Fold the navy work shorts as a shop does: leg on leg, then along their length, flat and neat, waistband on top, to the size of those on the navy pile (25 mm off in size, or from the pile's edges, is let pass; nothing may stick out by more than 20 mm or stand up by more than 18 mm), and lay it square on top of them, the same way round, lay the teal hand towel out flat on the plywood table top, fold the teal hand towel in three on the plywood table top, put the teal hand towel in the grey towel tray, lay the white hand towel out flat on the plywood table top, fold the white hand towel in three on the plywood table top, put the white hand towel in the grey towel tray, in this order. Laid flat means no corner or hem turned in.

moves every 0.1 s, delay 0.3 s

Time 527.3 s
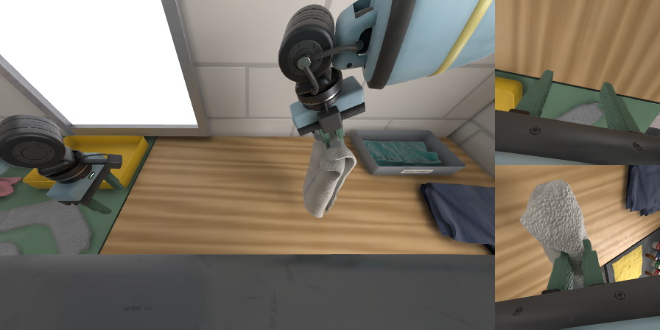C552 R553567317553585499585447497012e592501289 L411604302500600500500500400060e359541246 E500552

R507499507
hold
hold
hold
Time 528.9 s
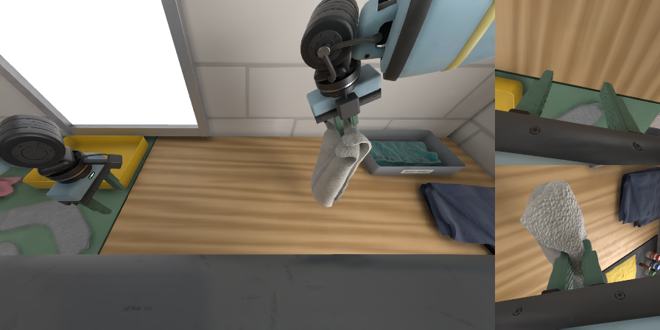C552 R561566324553585500585447499012e598502287 L411604302500600500500500400060e359541246 E500552

hold
hold
hold
hold
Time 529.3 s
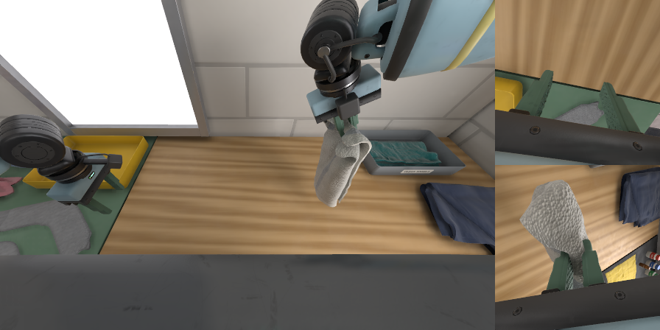C552 R561566324553585500585447499012e598502287 L411604302500600500500500400060e359541246 E500552

hold
hold
hold
hold
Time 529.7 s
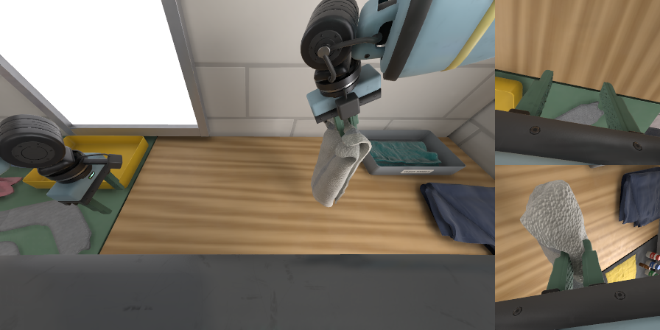C552 R561566324553585500585447499012e598502287 L411604302500600500500500400060e359541246 E500552

hold
hold
hold
hold
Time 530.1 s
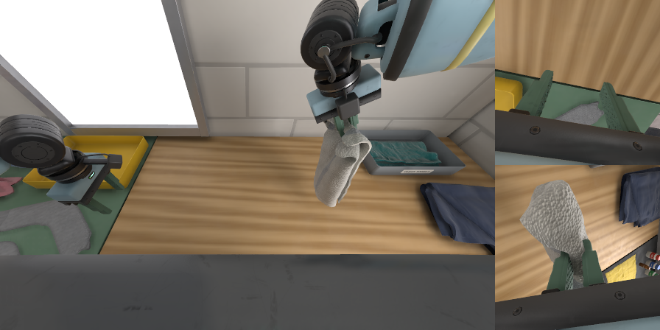C552 R561566324553585500585447499012e598502287 L411604302500600500500500400060e359541246 E500552

hold
B500499501
B499496505
B498490510
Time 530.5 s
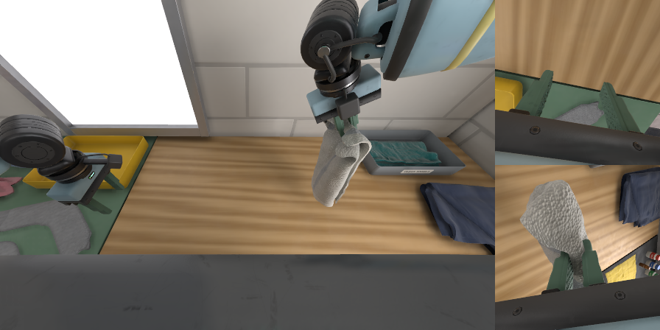C552 R561566324553585500585447499012e598502287 L411604302500600500500500400060e359541246 E500552

B498484517
R502500499500499500500 B497478523
B497473528
R501500500 B496469531
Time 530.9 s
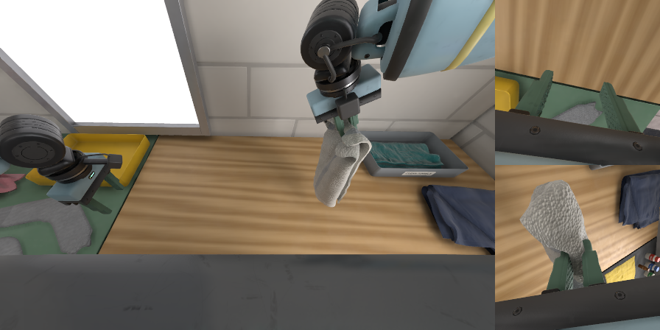C552 R561565324554584500584446499012e598502287 L411605302500600500500500400060e359541247 E500552

B496467534
B496465536
B496464538
B496464537
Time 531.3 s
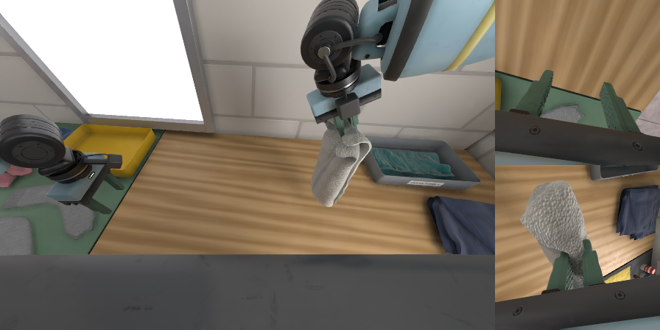C552 R561566324554584500584446499012e597502287 L411604302500600500500500400060e358541248 E500552

B496465537
B496468534
B496471530
B497476525
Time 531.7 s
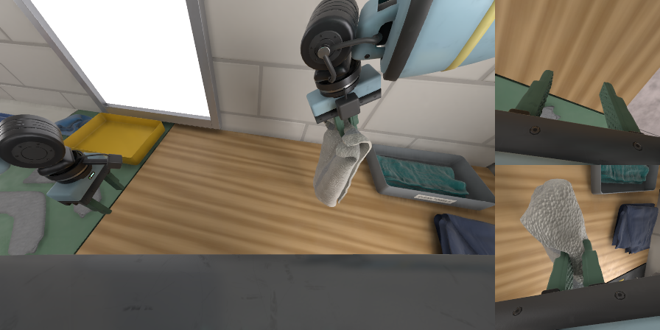C552 R561566324554584500584446499012e597502286 L411604302500600500500500400060e358541248 E500552

B497481521
B498486515
B499492509
hold
